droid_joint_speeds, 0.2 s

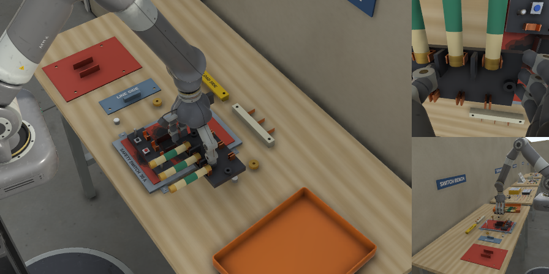R joints 2 34 -1 118 -21 32 -99, 529 -57 991, 1 -12 -99, -16 98 -12, 118, tips 0 -72 176, 30 69 178, 0 69 178, -30 70 178. Torso joints 909. Base. Camera 136 -1093 2293, 25 61 -75, 91 -42 -4

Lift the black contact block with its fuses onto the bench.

[0.45, 0.14, -0.03, 0.07, 0.06, -0.33, -0.35, 0.32, 0.000, 0.000, 0.000, 0.000, 0.000, 0.000, 0.000, 0.000, 0.000, 0.000, 0.000, 0.000, 0.004, 0.000, 0.000, 0.00]
